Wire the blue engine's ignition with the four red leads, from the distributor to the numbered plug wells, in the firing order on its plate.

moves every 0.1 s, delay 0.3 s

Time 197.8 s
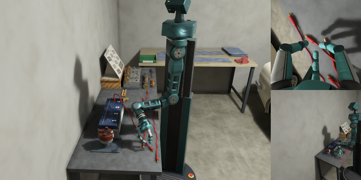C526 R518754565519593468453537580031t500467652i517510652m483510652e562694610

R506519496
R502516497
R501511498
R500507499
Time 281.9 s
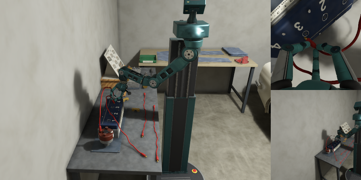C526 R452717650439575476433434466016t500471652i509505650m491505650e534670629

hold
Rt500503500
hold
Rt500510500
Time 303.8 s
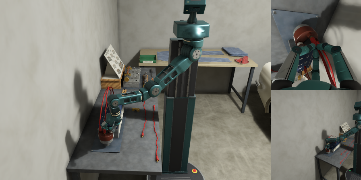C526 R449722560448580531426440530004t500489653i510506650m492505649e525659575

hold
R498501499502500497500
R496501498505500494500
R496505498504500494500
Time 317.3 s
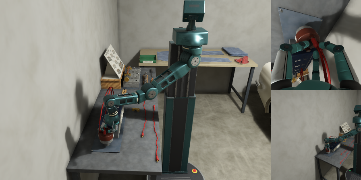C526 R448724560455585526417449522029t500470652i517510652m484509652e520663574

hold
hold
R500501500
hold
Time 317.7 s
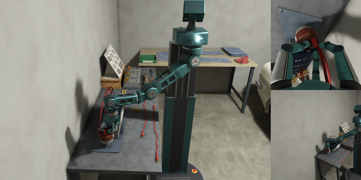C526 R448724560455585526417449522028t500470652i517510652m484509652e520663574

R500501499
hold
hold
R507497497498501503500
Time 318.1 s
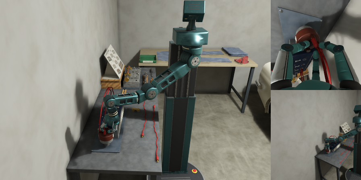C526 R448724560455585526417449522028t500470652i517510652m484509652e520663574

R516494493495502507500
R527495489492505510500
R533497487490509510500
R537504489487513506500
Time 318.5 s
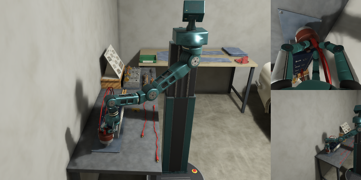C526 R450723558451584524419446524028t500470652i517510652m484509652e524670575

R537512493485517500500
R533518501483518494500
R527520508483517491500
R525521515483516489500
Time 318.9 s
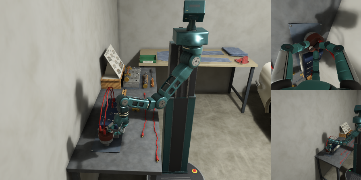C526 R462724553446582519429444543028t500470652i517510652m484509652e536682577

R526520518483516488500
R527519520483516488500
R527518520484516488500
R526517521484516487500
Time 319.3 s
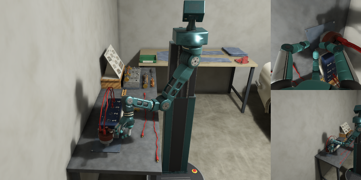C526 R474732556461591509438466570028t500470652i517510652m484509652e544691585

R526517522484517487500
R527516522484517488500
R528516521484517488500
R529515521484517488500
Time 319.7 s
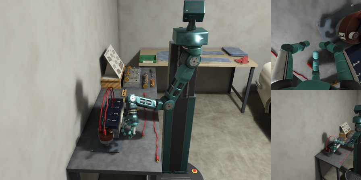C526 R486739563477597494453495588028t500470652i517510652m484509652e553697595

R529516520485517488500
R528516519486516489500
R527517518487516490500
R523516515489514491500
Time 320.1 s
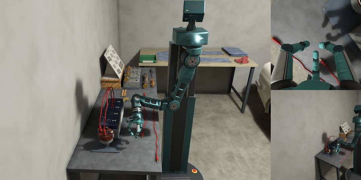C526 R498745571489596475477522595028t500470652i517510652m484509652e564702603

R520515512491512493500
R515512509493509495500
R511509506495506496500
R506504503498503498500
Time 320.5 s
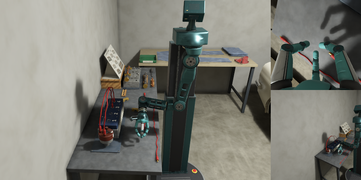C526 R509752577494591459501541591028t500470652i517510652m484509652e576704605

hold
R500501500
hold
B499500500
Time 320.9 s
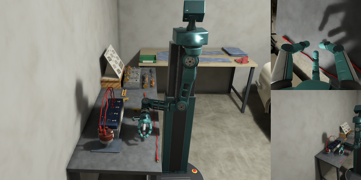C526 R513755579495589454510546588028t500470652i517510652m484510652e581705605

B490500500
B475500500
B460500500
B451500500
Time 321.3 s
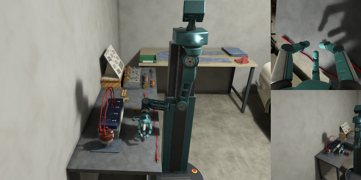C526 R513755579495589454510546588028t500470652i517510652m484510652e581705605

B451500500
R500499502 B460500500
B477500500
hold
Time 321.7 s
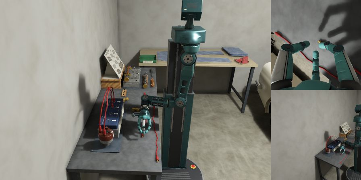C526 R512755596495589454510546588028t500470652i517510652m484510652e581705619

hold
hold
hold
hold
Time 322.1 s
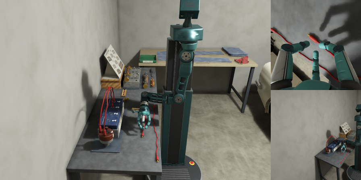C526 R512755605495589454510546588028t500470652i517510652m484510652e581705630

hold
hold
hold
R500510496
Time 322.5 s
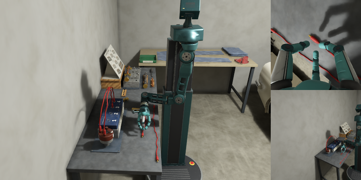C526 R512755604495589454510546588028t500470652i517510652m484510652e581705630

R499519495
R499521496
R499517496
R499513497
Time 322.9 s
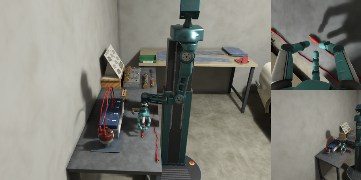C526 R512757603495589454510546588028t500470652i517510652m484510652e581705630

R499509497
Ri502501501m498501501
Ri505503503m496502503
R501505499i508504504m493504504
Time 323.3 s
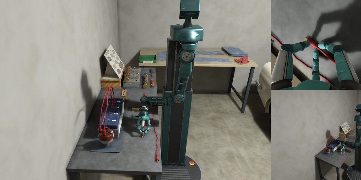C526 R512763602495589454510546588026t500470652i515509651m485509651e579705630

Ri510506505m491505505
Ri494497502m507496502
Ri481489490m520489488
Rm519489488
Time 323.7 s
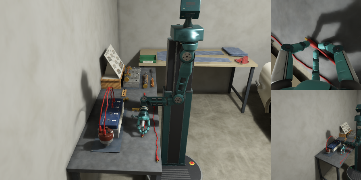C526 R511763602494589454510546588025t500470652i515508651m485509651e579705630

Ri489493492m512492491
Ri491494494m511492493
Rt500501501i492493496m510492494
Ri493493496m510492495
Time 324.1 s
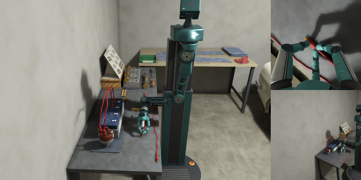C526 R511764602494589454510546588017t500470652i509505650m491505650e579705630

hold
Ri491495495m512493494
Rt500500499i489493494m514492493
Rt500500498i487493493m515492492
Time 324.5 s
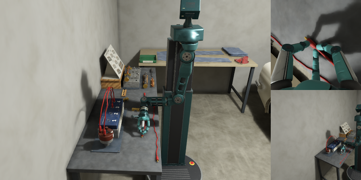C526 R511764602494589454510546588017t500471653i509505650m491505650e579705630

Rt500501498i486492493m516491491
Rt500500499
R501502499501500499500t500500501m517491490
R500493499503500499500
R497481499505501499500
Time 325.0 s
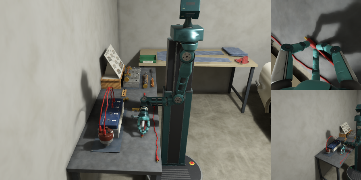C526 R511764602494589454510546588016t500471651i509505651m491505651e579705630

R492468500509502499500
R488461501514503499500i485491491
R483460503519504499500
R479462503523505498500i484491491
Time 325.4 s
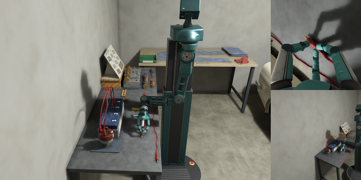C526 R511761602495590458511543590016t500471652i509505652m491505651e580705630

R476465501525504498500
R475467497525503498500
R475472490524499498500i483490491
R475476481523494499500
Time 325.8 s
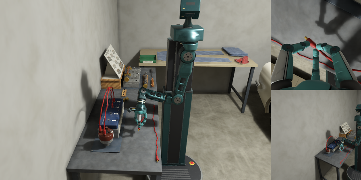C526 R505745604496598482516519597016t500471652i509505652m491505651e574704629

R476483472521489499500
R477487465519485500500
R478490463518482501500
R480489464517480502500
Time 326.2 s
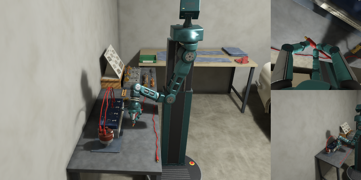C526 R495734601500599516515485598016t500471652i509505652m491505652e557699622

R481487466516480503500
R482485469516480504500
R482484474515480505500
R480483478515479505500
